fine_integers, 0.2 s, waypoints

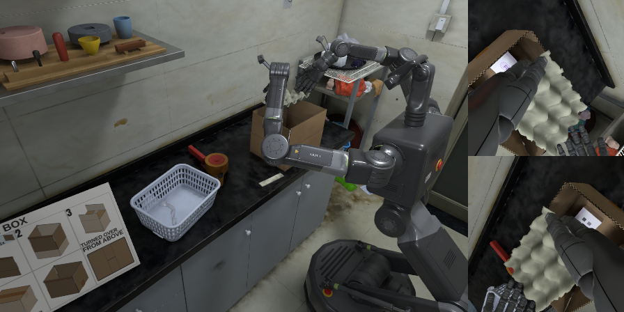R 585 -55 371, 20 95 -23, 37 -29 -88, 30, tips 55 104 74, 27 143 96, 5 153 102, -17 145 97, -40 123 85. L 585 55 371, 20 -95 -23, -37 -29 89, 30, tips 56 -104 74, 27 -143 97, 4 -153 102, -17 -145 97, -40 -123 85. Base. Camera -183 1104 934, 57 -56 -60, -69 -72 2
58457,-5475,37126,-18137,-2043,-4603,2963,5509,10372,7435,2704,14337,9641,472,15331,10188,-1739,14501,9719,-3975,12259,8492,58500,5523,37080,18113,-2046,4524,2972,5579,-10355,7435,2717,-14326,9665,441,-15328,10211,-1737,-14530,9696,-3997,-12325,8512,0,0,0

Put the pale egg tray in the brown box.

58443,-5358,37154,-18040,-2041,-4602,2846,5510,10372,7431,2700,14338,9638,360,15061,10483,-1736,14396,9929,-3980,12249,8503,58476,5419,37106,18038,-2031,4487,2838,5579,-10351,7440,2722,-14320,9673,403,-15082,10493,-1701,-14542,9697,-4023,-12259,8484,-6,-13,1
